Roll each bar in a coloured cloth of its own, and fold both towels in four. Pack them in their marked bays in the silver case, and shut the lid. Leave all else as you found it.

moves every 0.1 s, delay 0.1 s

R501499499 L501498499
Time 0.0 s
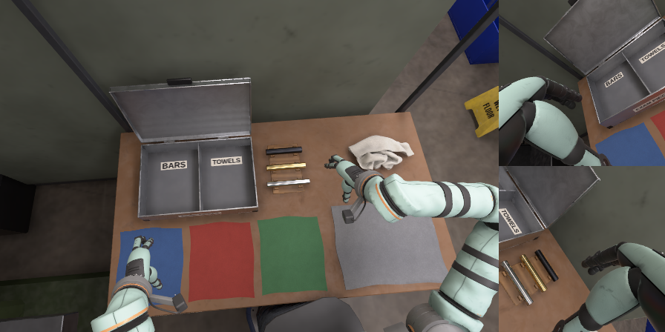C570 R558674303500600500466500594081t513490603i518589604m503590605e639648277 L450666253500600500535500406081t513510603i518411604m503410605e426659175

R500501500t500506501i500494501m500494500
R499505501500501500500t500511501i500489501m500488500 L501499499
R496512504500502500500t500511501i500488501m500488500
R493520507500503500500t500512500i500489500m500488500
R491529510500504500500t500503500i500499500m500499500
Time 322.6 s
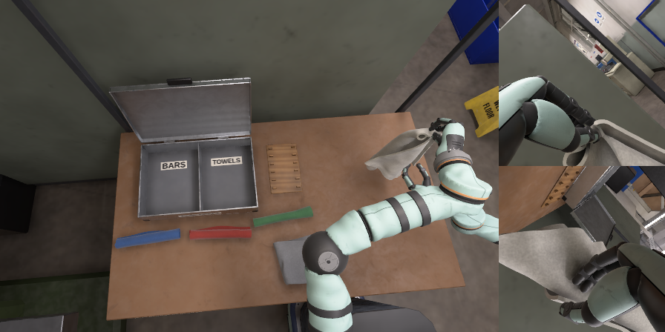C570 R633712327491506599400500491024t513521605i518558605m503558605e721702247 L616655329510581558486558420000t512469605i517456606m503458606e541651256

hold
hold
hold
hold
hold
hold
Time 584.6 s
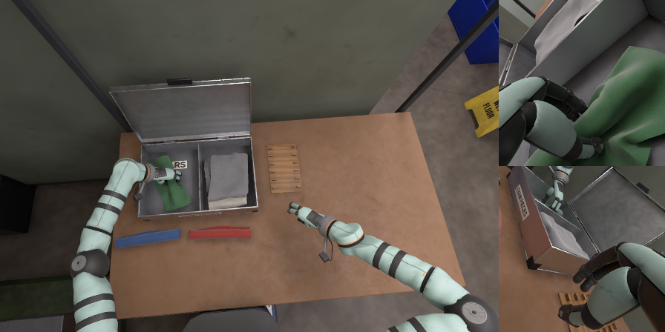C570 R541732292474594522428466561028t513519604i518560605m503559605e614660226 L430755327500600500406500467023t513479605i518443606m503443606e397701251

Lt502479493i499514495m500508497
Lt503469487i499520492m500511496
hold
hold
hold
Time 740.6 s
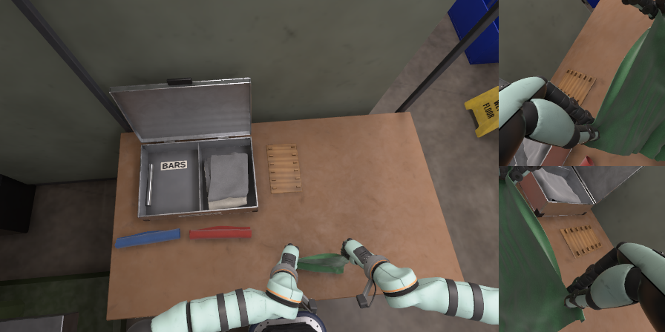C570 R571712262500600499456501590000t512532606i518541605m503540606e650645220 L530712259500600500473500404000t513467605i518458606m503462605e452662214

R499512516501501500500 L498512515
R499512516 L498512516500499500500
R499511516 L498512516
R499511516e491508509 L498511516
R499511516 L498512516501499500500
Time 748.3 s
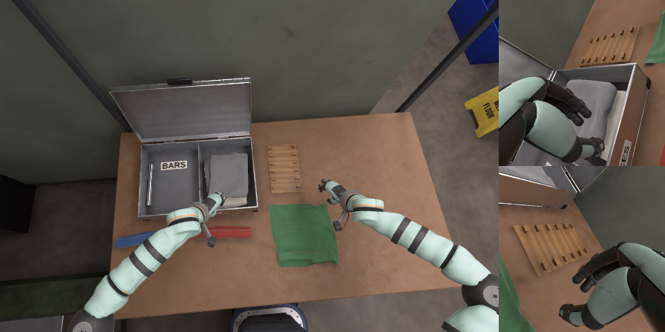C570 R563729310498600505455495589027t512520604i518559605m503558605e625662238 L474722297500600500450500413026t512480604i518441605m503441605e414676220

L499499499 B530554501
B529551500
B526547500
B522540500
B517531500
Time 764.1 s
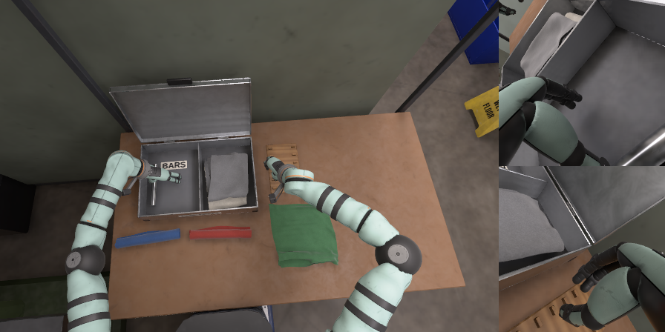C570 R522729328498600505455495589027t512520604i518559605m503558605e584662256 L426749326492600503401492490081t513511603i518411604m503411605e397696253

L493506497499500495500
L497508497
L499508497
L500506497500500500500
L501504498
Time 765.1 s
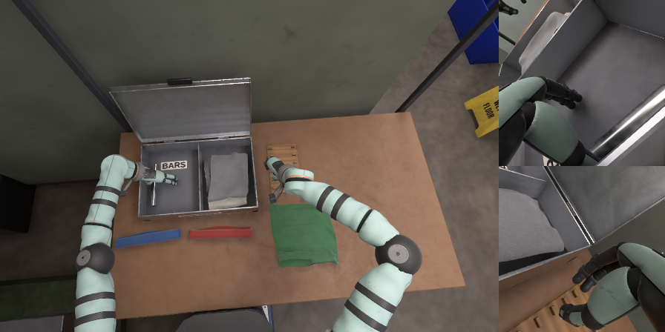C570 R522729328498600505455495589027t512520604i518559605m503558605e584662256 L422755325500600501400500491081t513511603i518411604m503411605e401699254

hold
hold
L501497496
hold
L500498496
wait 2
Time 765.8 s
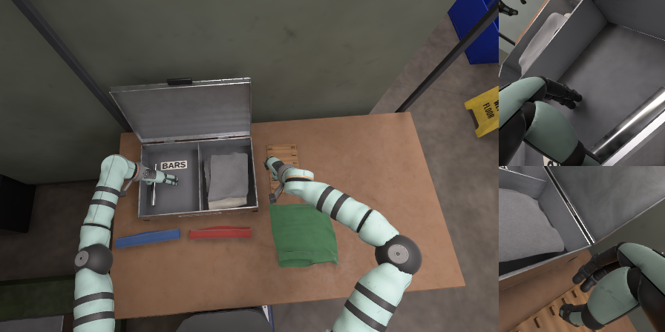C570 R522729328498600505455495589027t512520604i518559605m503558605e584662256 L422755325500600501400500491081t513511603i518411604m503411605e400699253

hold
Lt500492502i500506501m500503500
Lt500486502i500511501m500508500
Lt500483501i500514501m500512500
Lt500498501i500512500m500512500
Lt500504500i500511500m500512500
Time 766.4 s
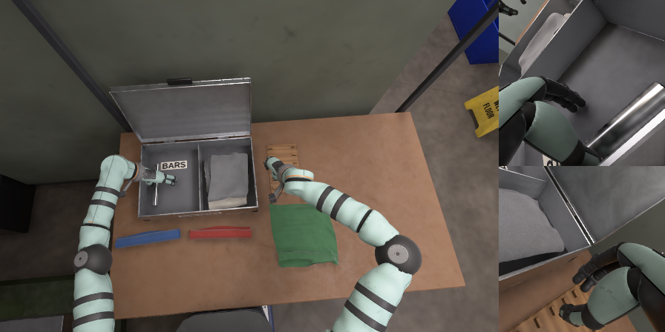C570 R522729328498600505455495589027t512520604i518559605m503558605e584662256 L422755325500600501400500491063t513498605i518423606m503420605e400700253

Li500511500m500512500
Li500512500m500512500
Li500512500m500512500
Li500513500m500512500
Li500501500m500512500
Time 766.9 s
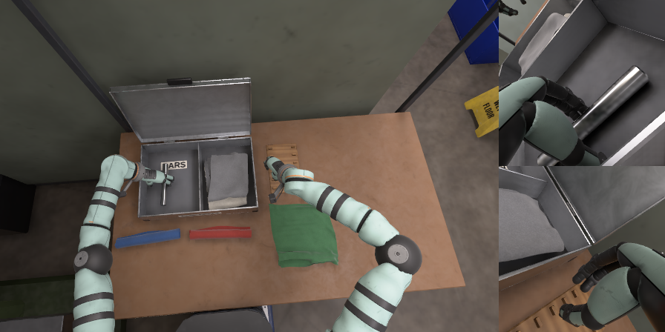C570 R522729328498600505455495589027t512520604i518559605m503558605e584662256 L422755325500600501400500491053t513504605i518440606m503438605e400700253

Lt500495500i500502499m500500499
Lt500484501i500507498m500501499
Lt500496500i500506500m500504500
Lt500495499m500504500
Lt500505499m500504500
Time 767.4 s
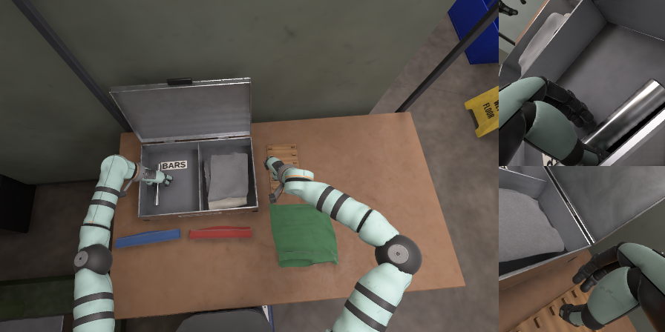C570 R522729328498600505455495589027t512520604i518559605m503558605e584662256 L422755325500600501400500491036t513496605i518448605m503445605e400700253

Lt500493500i500505498m500502499
Lt501481499i499511496m500506498
Lt500494500i500499500m500501500
Lt500494500
Lt500494499i500498501m500499501
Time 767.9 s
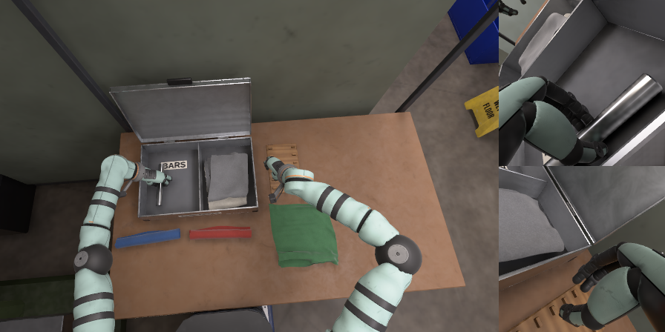C570 R522729328498600505455495589027t512520604i518559605m503558605e584662256 L422755325500600501400500491021t513486605i517454604m503450604e400700253

Lt501482497i500507498m500503499
Lt502473492i499515494m500507497
Lt502474492i499515494m501507497
Lt502474492i499517493m501509497
hold
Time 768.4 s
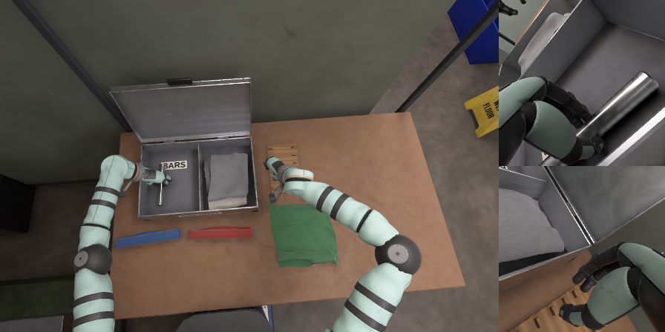C570 R522729328498600505455495589027t512520604i518559605m503558605e584662256 L422755325500600501400500491017t513480604i517451605m504450604e400700253

hold
Lt502478493i496514494
L501498497t501481494i496512495m500506497
Lt501484496i497510496m500505498
Lt502486497i500509497
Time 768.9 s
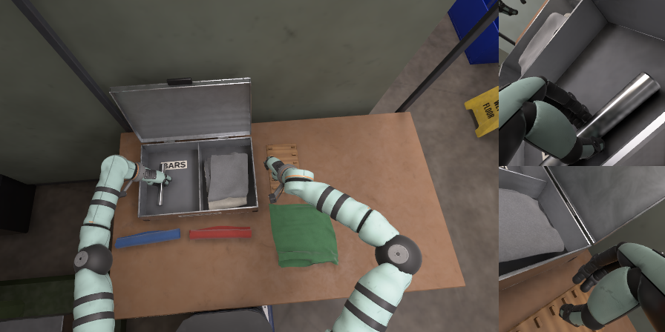C570 R522729328498600505455495589027t512520604i518559605m503558605e584662256 L422755325500600501400500491017t513481604i518452605m504451605e400700253

Lt502487497i499508497m500504498
Lt502488497
L501498497t501489497
Lt501488497
L501498498t502483496i499511496m500505498
Lt503477493i499514494m500507497
Lt503475492i499516493m500508497
Lt503474492i500517493m500509497
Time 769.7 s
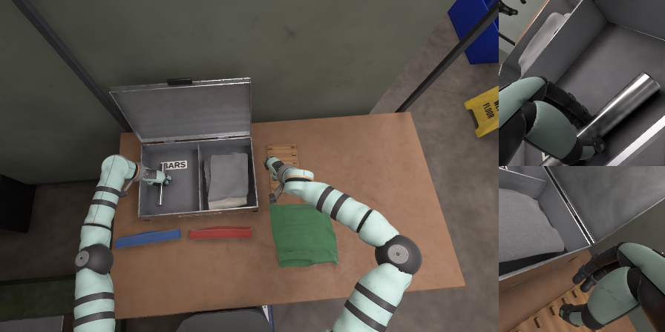C570 R522729328498600505455495589027t512520604i518559605m503558605e584662256 L422755325500600501400500491017t513481604i517452605m504451605e400700254

L501497497
Lt504477493i503515494m500507497
L501498497t503481495i503512495m500505497
Lt502485497i503509497m500504498
Lt501488498i502507498m500503499
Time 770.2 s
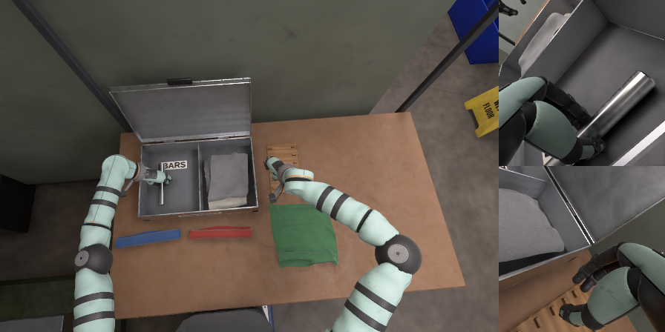C570 R522729328498600505455495589027t512520604i518559605m503558605e584662256 L423755325500600501400500491016t513481604i516453605m503452605e400700253

Lt501491498i501506498m500502499
Lt501492498i500505498
Lt501494499i500504498m500501499
Lt501492499i500505498m500502499
Lt501488498i500508497m500503499
Lt501481496i499511496m500505498
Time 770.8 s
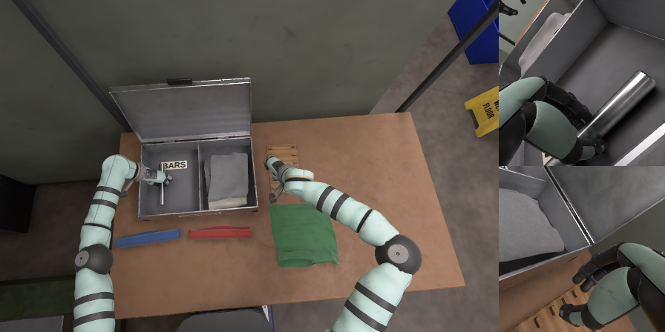C570 R522729328498600505455495589027t512520604i518559605m503558605e584662256 L423755325500600501400500491018t513482604i518452605m503451605e400700253

Lt502479494i499513494m500506497
Lt502480495i498513495
Lt501482496i499512496m501506498
L501497497t501484496i499511496m501505498
Lt501485497i500510497
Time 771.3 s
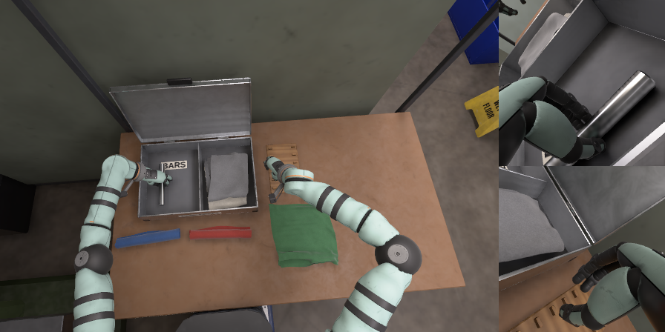C570 R522729328498600505455495589027t512520604i518559605m503558605e584662256 L423755325500600501400500491016t513481605i518452606m503452605e400700253

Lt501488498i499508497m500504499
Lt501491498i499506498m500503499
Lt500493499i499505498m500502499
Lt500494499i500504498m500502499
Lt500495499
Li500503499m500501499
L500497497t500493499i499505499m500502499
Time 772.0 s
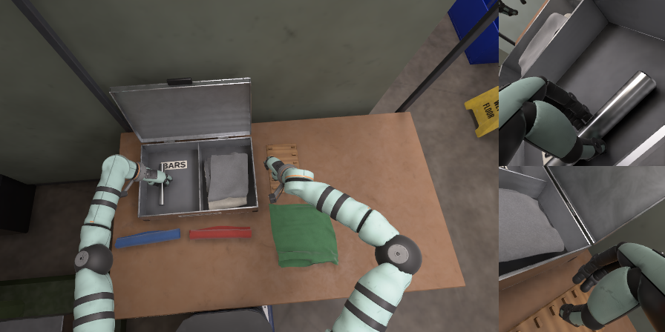C570 R522729328498600505455495589027t512520604i518559605m503558605e584662256 L423755325500600501400500491018t513482605i518452605m504452605e400700253

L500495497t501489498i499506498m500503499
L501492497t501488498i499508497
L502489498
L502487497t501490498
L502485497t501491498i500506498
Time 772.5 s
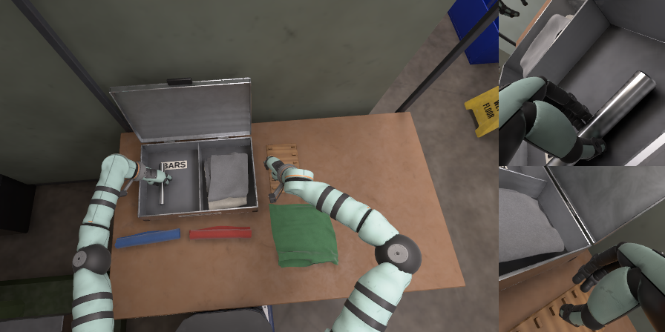C570 R522730328498600505455495589027t512520604i518559605m503558605e584662256 L423754325500600501400500491018t513482605i518452606m503451606e399699253

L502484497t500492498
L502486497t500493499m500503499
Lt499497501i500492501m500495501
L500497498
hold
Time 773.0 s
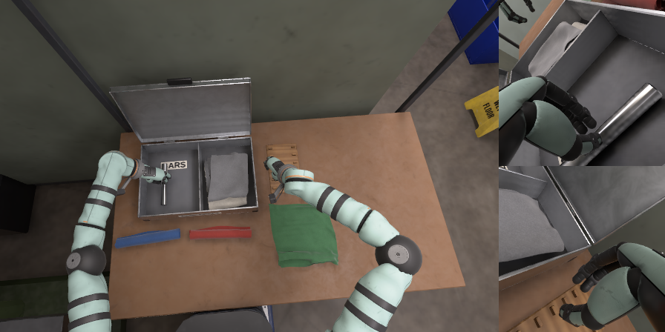C570 R522729328498600505455495589027t512520604i518559605m503558605e584662256 L424748325500600501400500491007t513475604i518456604m503454605e397697253

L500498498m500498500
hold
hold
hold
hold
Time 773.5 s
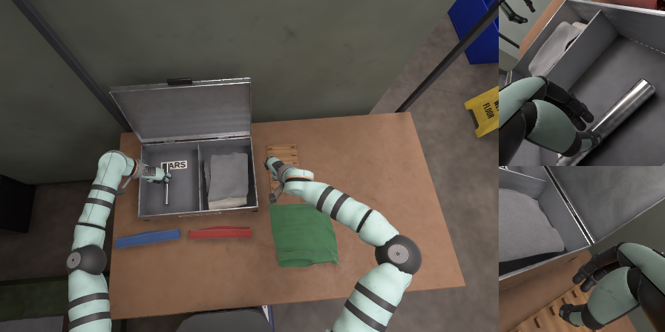C570 R522729328498600505455495589027t512520604i518559605m503558605e584662256 L424748325500600501400500491012t513473605i518449605m503449605e397697253

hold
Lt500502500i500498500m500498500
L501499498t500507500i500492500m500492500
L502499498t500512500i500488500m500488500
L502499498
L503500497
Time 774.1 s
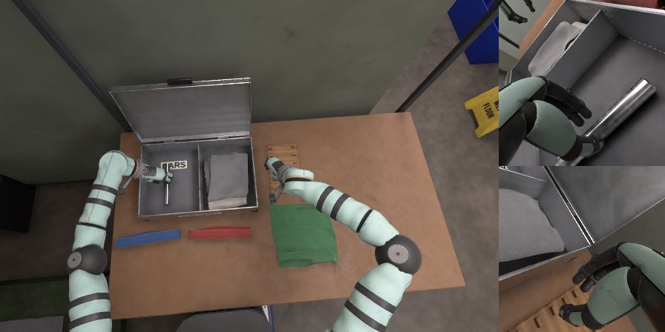C570 R522729328498600505455495589027t512520604i518559605m503558605e584662256 L424748325500600501400500491028t513481605i518440605m503440605e397697253

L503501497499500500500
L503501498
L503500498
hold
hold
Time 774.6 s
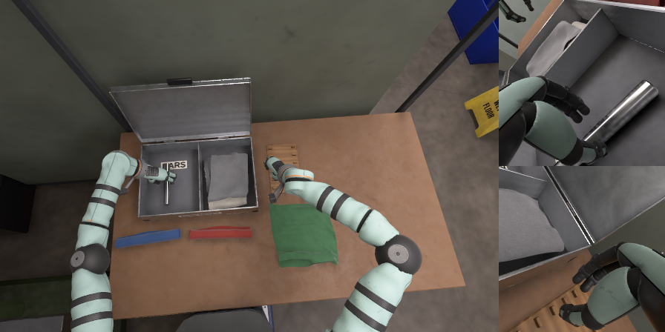C570 R522729328498600505455495589027t512520604i518559605m503558605e584662256 L426749325500600500400500491036t513485605i518436605m503436605e399697253

hold
hold
hold
L501499498
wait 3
L500499497
L500500497
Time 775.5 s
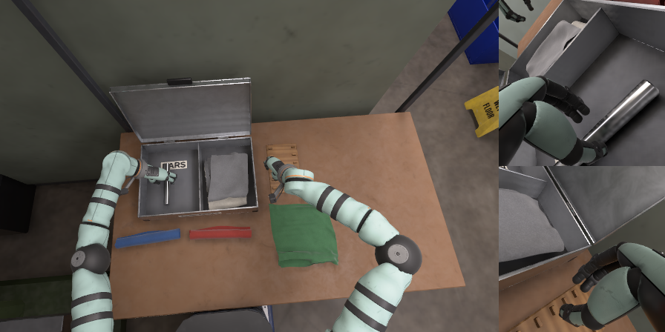C570 R522729328498600505455495589027t512520604i518559605m503558605e584662256 L426749325500600500400500491036t513485605i518436605m503436605e399697254

L500503498
L500505498
L500507497
L500508497
L501507498
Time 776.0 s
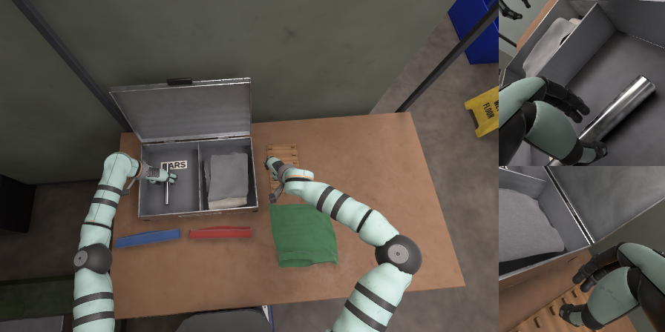C570 R522729328498600505455495589027t512520604i518559605m503558605e584662256 L426753325500600500400500491036t513485605i518436605m503436605e400699254

L500506498
L500503497
L501501497
hold
Lt500499500
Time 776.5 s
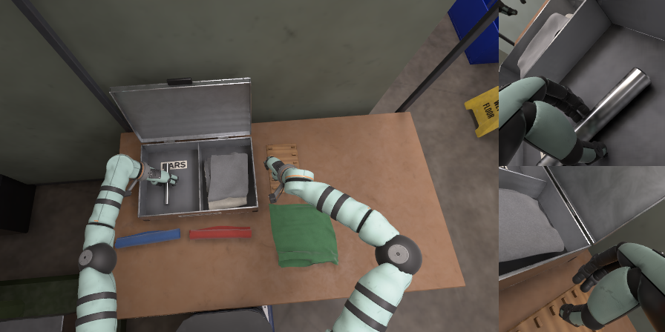C570 R522729328498600505455495589027t512520604i518559605m503558605e584662256 L426756325500600500400500491037t513486605i518436605m503437605e402700254

hold
Lm500499500
Lt500496500i500502500m500502500
Lt500490500i500508500m500508500
Lt500487500i500512500m500512500
Lt500492500i500507500m500505500
Lt501486497i500507499m500503499
